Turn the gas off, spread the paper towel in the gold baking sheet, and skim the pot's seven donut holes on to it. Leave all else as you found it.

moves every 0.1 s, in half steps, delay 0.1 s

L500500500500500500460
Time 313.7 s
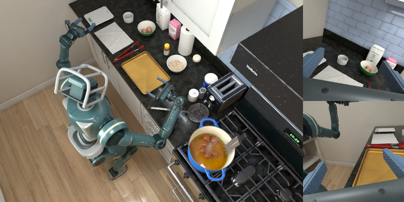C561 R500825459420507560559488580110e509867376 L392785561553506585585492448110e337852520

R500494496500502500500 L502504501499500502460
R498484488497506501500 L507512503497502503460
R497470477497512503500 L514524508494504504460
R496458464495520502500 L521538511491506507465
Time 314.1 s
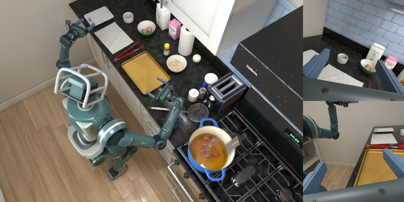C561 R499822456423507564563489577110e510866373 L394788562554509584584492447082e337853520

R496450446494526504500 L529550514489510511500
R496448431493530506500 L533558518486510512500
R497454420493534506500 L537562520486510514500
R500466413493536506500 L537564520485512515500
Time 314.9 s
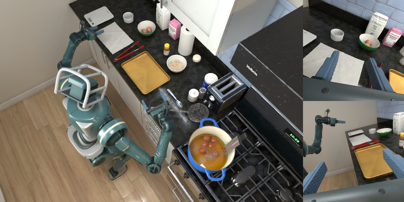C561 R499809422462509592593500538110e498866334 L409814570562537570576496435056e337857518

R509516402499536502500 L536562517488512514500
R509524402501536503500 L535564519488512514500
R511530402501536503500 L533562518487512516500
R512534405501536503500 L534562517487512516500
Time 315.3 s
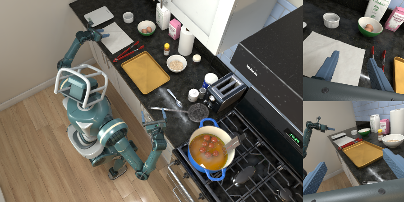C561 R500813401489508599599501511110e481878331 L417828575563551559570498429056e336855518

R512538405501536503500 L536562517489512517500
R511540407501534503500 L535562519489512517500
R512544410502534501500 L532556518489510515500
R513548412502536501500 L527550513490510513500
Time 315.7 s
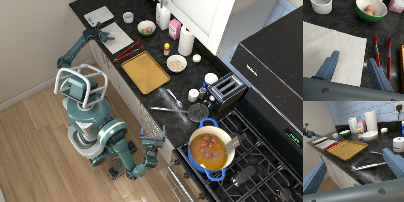C561 R503821381516507599599503484110e466887334 L424841579560563549564499423056e338850522

R512550414500536500500e432530523 L520538510494508510500
R511552418500536500500e414520514 L514526508495506507500
R510554420503536499500e417518522 L509514504
R510554424503536499500e429518531
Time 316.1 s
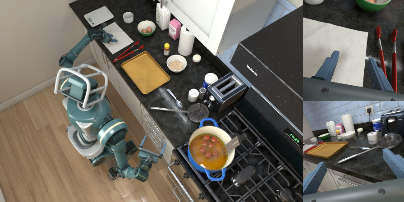C561 R505832363543505590590503457110e449892338 L428847580559568544560500420056e341850523

R510552430501536498500e427512530
R508552434501536498500e433510535
R507554436499536497500e452512547
R510554441500538496500
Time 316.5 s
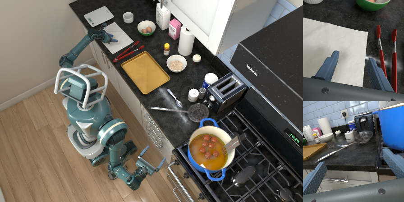C561 R506842350563504578578502437110e438894344 L428847580559568544560500420056e341850523

R506550448502534496500
R505544457501530498500
R506532466498522499500
R503522477498516499500
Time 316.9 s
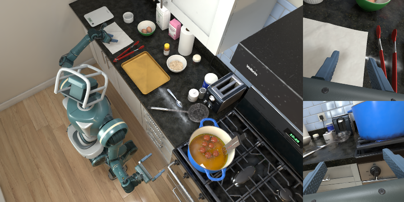C561 R508853338581502559559500419110e432896357 L428847580559568544560500420056e341850523

R501512487
hold
hold
R502502501500500500460
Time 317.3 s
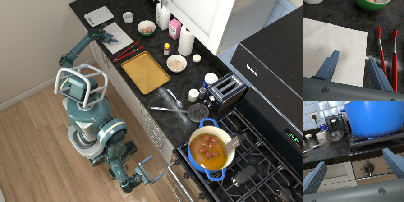C561 R508854337583502556556500417110e431897358 L428847580559568544560500420056e341850523

R506508502502500501460
R512518503504500502460
R523534503506500502460
R533548505507502503460
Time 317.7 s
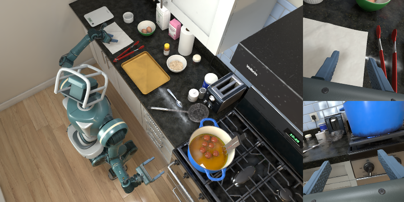C561 R511858337583501556556502417083e432897361 L428847580559568544560500420056e341850523

R541560506509502504460
R546568509508500506461e534508534
R549572508510500506500e538508533
R551572508510500506500e530504526
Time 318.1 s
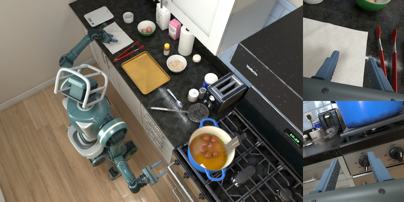C561 R521873339583500556556510418047e438899368 L428847580559568544560500420056e341850523

R546564510508500506500e523502518
R545552512507500505500
R541536515
R536522517503502503500
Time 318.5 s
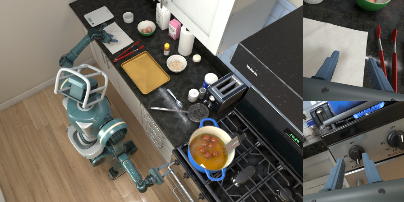C561 R531884342583500556556516418035e443899371 L428847580559568544560500420056e341850523

R530510517
R526504515500500500500
R517500511
R510500506
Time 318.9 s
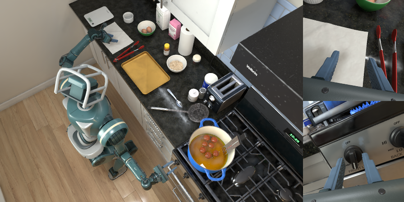C561 R536886345583500556555517418035e445899373 L428847580559568544560500420056e341850523

hold
R502500501
hold
hold
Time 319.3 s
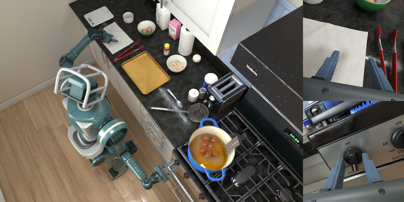C561 R537886345583500556555517418035e446899373 L428847580559568544560500420056e341850523

R500500500500500500466
hold
hold
hold
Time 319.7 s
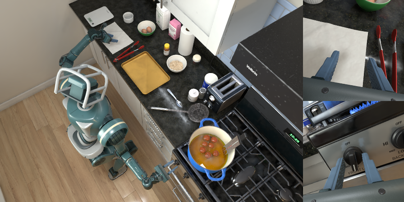C561 R537886345583500556555517418035e446899373 L428847580559568544560500420056e341850523

hold
hold
hold
hold
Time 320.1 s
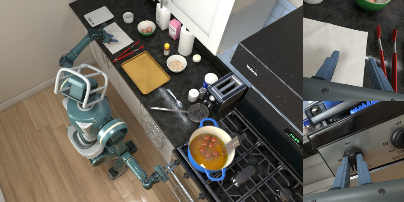C561 R537886345583500556555517418011e446899373 L428847580559568544560500420056e341850523

hold
hold
hold
hold
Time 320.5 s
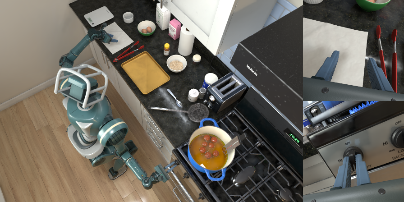C561 R537886345583500556555518418011e446899373 L428847580559568544560500420056e341850523

R500500500519500512500e506500502
R500500500540500528500
R500500500561500541500
R500500500572500550500e504500502
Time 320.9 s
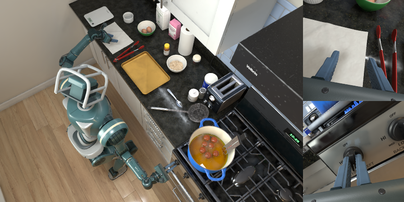C561 R537886345583500556549548427011e446899373 L428847580559568544560500420056e341850523

R500502500580500553500
R500502500580500553500e506500502
R501502498579500555500
R501502498581500556500e504500502
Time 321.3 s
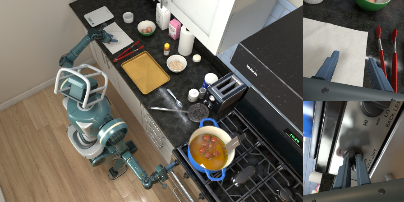C561 R537886346583500556520593471011e447899374 L428847581559568544560500420056e341850523

R501502498581500556500
R501502498581500556500e506500502
R501502498581500556500
R501502498581500556500
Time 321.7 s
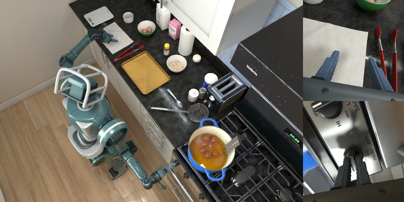C561 R537885346583500556481594529011e448899375 L428847581559568544560500420056e341850523

R501502498581500556500e504500502
R501504498579500555500
R500504500572500550500e506500502
R500504500564500544500
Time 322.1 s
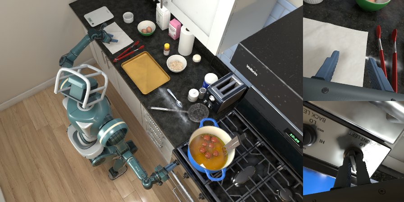C561 R537885345583499556452550572011e448899375 L428847580559568544560500420056e341850523

R500504500554498538500
R500504500543498531500e504500500
R500504500533498525500
R500504500526498520500
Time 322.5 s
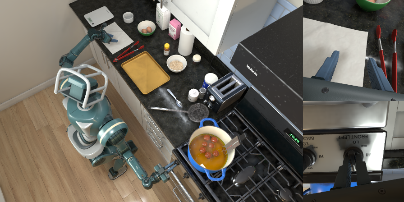C561 R537885345583499556445512583011e449899376 L428847580559568544560500420056e341850523

R500504500520498515500
R500504500516498513500
R500504500514498512500
R500504500511498509500
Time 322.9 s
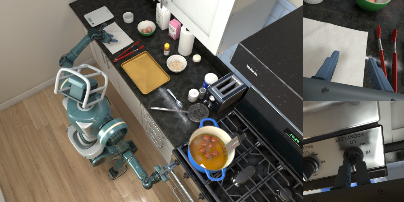C561 R537885345583499556444497583012e449899376 L428847581559568544560500420056e341850523

R500504500510498508500
R500500500498500499500
hold
hold
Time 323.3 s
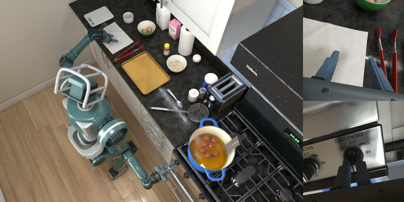C561 R537885345583499555445497583012e449899376 L428847580559568544560500420056e341850523

hold
hold
R500500500502500501540 L502502501
R500500500502500501540 L504506502
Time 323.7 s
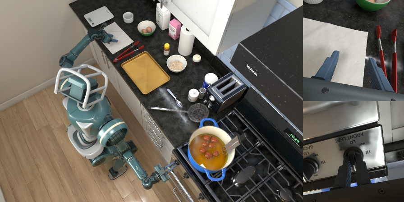C561 R537885345583499555445497583016e449899376 L428847581559568544560500420056e341850523

R497500497502500501540 L505512504
R490500494502500501540 L507516505
R476498485500498500540 L510520506
R465496481498498499540 L512524507
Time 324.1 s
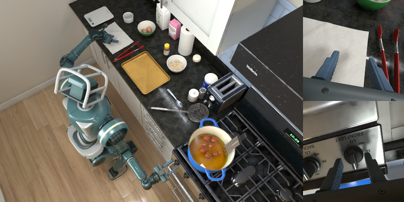C561 R534885344583499556444496583052e447899374 L429851582559568544560500420056e342852523

R456484486492494492540 L511524509
R451468499485488485540e484500487 L510524508
R451448518474482474540e486500486 L512524507
R457434536466476466500e473498471 L512524507
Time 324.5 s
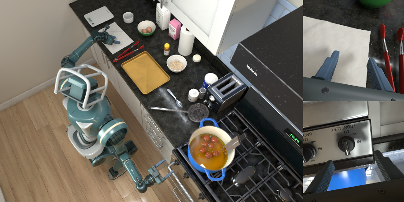C561 R524878344578497562438513578088e443899371 L432856583559568544560500420056e344854523

R463424552462472460500e464496457 L510522508
R466418560461470458500e475496457 L510522508
R471418564463472454500e498498464 L510520506
R475416565462472451500e503496456 L508516506
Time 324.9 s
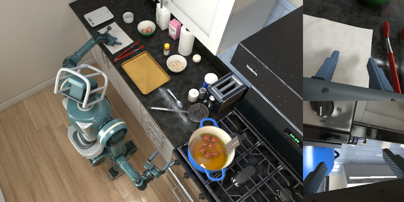C561 R517861356562496578435553555110e438898363 L434861585559568544560500420056e346856523

R477418566464472450500e519494456 L505514504
R480418568467472449500e543496464 L505514504
R487418568468474447500e567496470 L505514504
R490420570468474447500e583490468 L506512502
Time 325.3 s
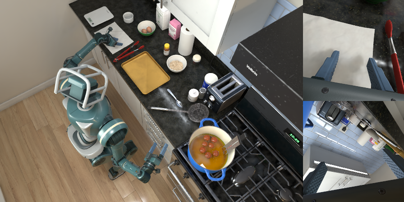C561 R513843371543498590454585524110e447897354 L435864586559568544560500420056e347857522

R492422570470474446500 L506510502
R496422572471474445500 L503510503
R500424574473474445500 L501506503
R502424572474474443500 L502504501
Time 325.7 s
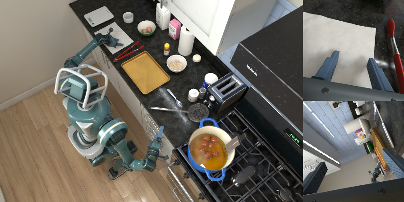C561 R511826387525505597491600497110e469891346 L436866587559568544560500420056e348858522

R506426574476474444500 L502502501
R510428576478474445500
R513428577480472444500
R516428576480472444500e605398492
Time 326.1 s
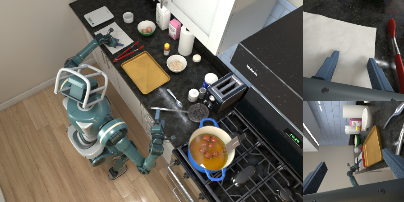C561 R513812401511515598530594482110e487880340 L436866587559568544560500420056e348858522

R520430578480470444500e596388499
R521432578482470445500e580378495
R521440569485474453500e560386497
R520448561488476460500
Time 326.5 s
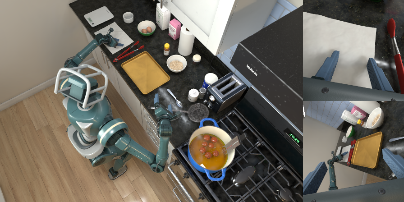C561 R517796420497530595572567481110e511849338 L436866587558568544560500420056e348858522

R522452557490476461500e541412526
R524452558492476462500
R523452559491476464500
R526448567489472459500
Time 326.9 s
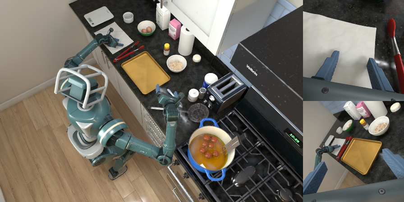C561 R521787430490538592588546490110e518835344 L436866587558568544560500420056e348858522

R527444574487468453500
R527444574486466455500
R526450567488470460500
R521462554492476468500
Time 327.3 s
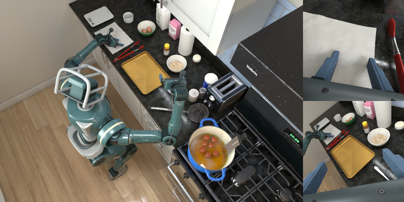C561 R527774447483553583599511513110e523814372 L436866587558568544560500420056e348858522

R515474537494484478500
R510484522496492488500
R505494509
R501500503501500498500
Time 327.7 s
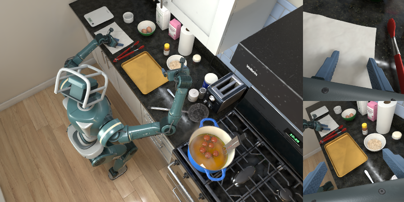C561 R529771453483558580598501520110e522806379 L436866587559568544560500420056e348858522

R500500500
hold
L500502500
L500504500
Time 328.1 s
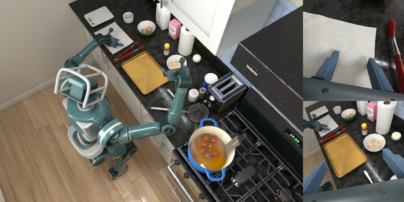C561 R529771453483558580598500520110e522806379 L436866587559568544560500420056e348858522

L500506500
L500506500
L500508500
L500508500
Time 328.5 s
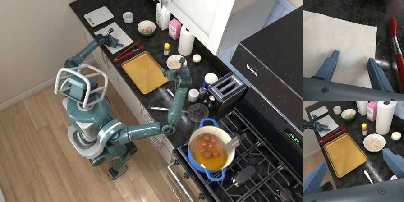C561 R529771453483557580598500520110e522806379 L436867587559568544560500420056e348859522

L500506500
L500508500
hold
hold
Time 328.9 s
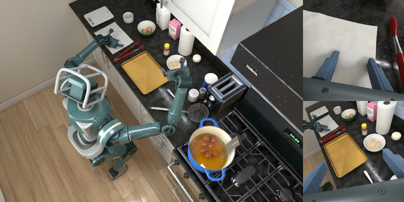C561 R529771453483557580598500520110e522806379 L436868587559568544560500420056e347859522

hold
L500510500
hold
hold
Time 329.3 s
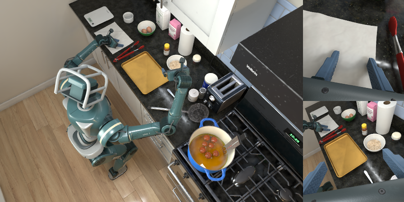C561 R529771452483557580598500520110e522806379 L436868587559567545560500420056e347859522

hold
hold
L500510500497500501490
L500510500497500501490
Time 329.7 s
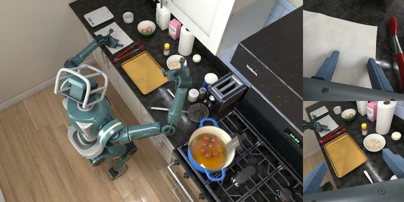C561 R529771452483557580598501520110e522806379 L436868587559567545560500420056e347859522

L500510500497500501490
L500510500497500501490
L501510498497500501490
L501510498497500501490
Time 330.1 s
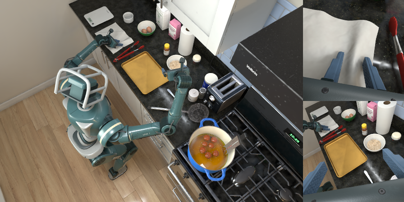C561 R529771453483557580598500520110e522806379 L436868587559567545560500420036e347859522

L500510500497500501490
L500510500497500501490
L500510500497500501490
L501510498497500501491
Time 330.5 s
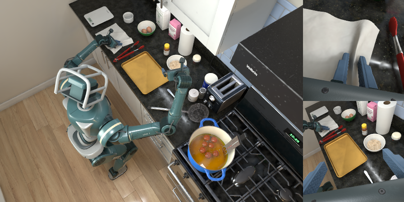C561 R529771453483557580598500520110e522806379 L436868587559567545560500420017e347859521

L501510498498500504491
L501510498498500504495
L500510500
hold
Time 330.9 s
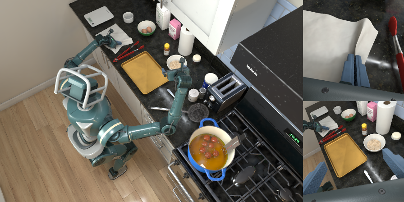C561 R529771452483557580598500520110e522806379 L436868587559567545561500420002e347859522

hold
hold
hold
hold
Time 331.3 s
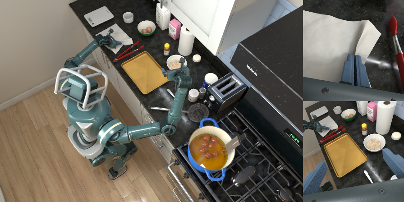C561 R529771452483557580598500520110e522806379 L436868587559567545560500420002e347859522

hold
hold
hold
hold
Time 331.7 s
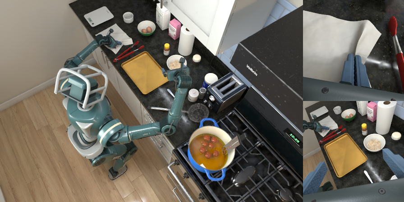C561 R529771452483557580598500520110e522806379 L436868587559567545560500420002e347859522

hold
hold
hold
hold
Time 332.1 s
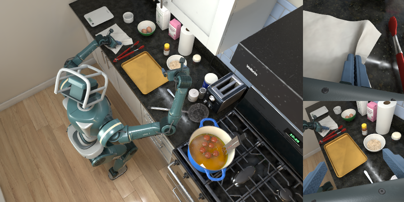C561 R529771452483557580598500520110e522806379 L436868587559567545560500420002e347859522

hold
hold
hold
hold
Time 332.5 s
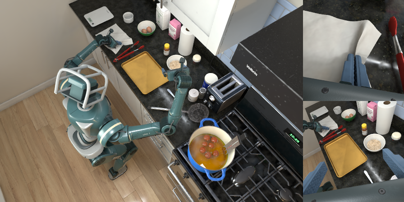C561 R529771452483557580598500520110e522806379 L436868587559567545560500420002e347859522

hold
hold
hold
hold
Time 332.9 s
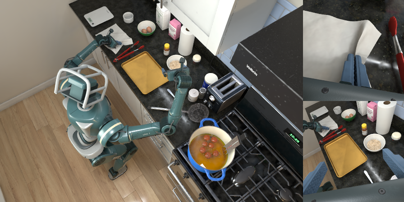C561 R529771452483557580598500520110e522806379 L436868587559567545560500420002e347859522

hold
L500512500
hold
L499510502
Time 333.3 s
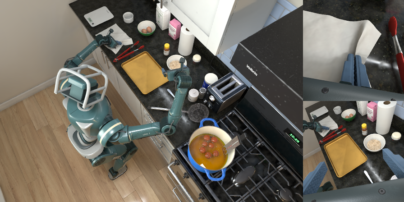C561 R529771452483557580598500520110e522806379 L436868587559567545561500420002e347859522

hold
hold
hold
hold
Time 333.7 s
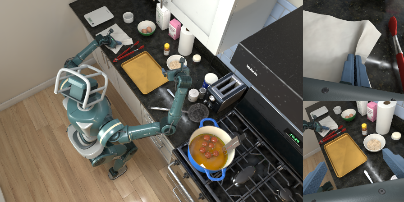C561 R529771452483557580598500520110e522806379 L436868587559567545560500420002e347859522

hold
hold
hold
L500510500
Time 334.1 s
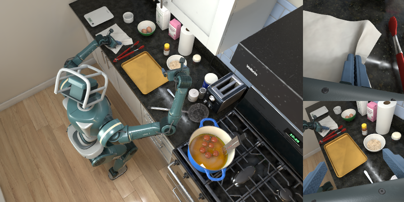C561 R529771452483557580598500520110e522806379 L436868587559568545560500420002e347859522

hold
hold
hold
hold
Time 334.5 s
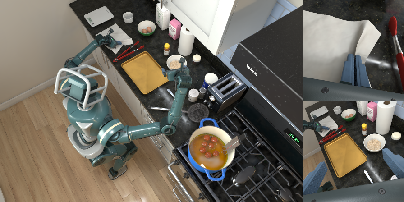C561 R529771453483557580598500520110e522806379 L436868587559567545561500420002e347859522

hold
hold
L499498502
L498494504
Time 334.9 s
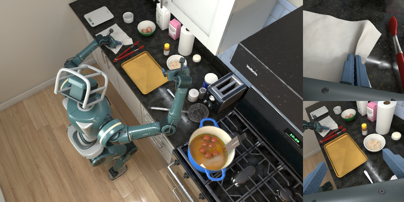C561 R529771453483557580598500520110e522806379 L436868587559568545561500420002e347859522

L497478507
L496462509
L494446515
L491438520500498500500
